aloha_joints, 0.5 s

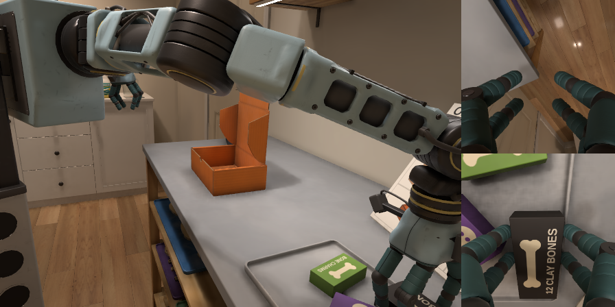R joints 84 100 -110 55 107 -69 -26, 217 -744 30, 0 0 -100, 92 -39 0, 53, tips 18 -36 131, 19 33 131, -19 33 131, -19 -35 132. L joints 64 75 -56 131 84 -96 -2, 390 269 171, 14 0 -99, -57 82 -8, 34, tips 18 25 131, 19 -25 131, -19 -26 131, -19 25 131. Torso joints 690. Base. Camera -215 -790 335, 72 64 -28, 67 -74 3
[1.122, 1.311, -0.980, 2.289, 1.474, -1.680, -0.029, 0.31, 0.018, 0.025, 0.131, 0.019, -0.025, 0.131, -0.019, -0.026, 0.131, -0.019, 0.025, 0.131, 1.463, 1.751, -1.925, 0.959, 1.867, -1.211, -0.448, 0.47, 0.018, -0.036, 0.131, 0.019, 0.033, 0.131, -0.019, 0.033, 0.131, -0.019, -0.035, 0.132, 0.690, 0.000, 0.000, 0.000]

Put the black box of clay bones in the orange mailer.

[1.122, 1.313, -0.979, 2.290, 1.475, -1.679, -0.030, 0.31, 0.018, 0.026, 0.131, 0.019, -0.025, 0.131, -0.019, -0.025, 0.131, -0.019, 0.025, 0.131, 1.468, 1.791, -1.833, 1.004, 1.793, -1.279, -0.420, 0.31, 0.018, -0.019, 0.128, 0.019, 0.009, 0.125, -0.019, 0.009, 0.125, -0.019, -0.009, 0.125, 0.690, 0.000, 0.000, 0.001]
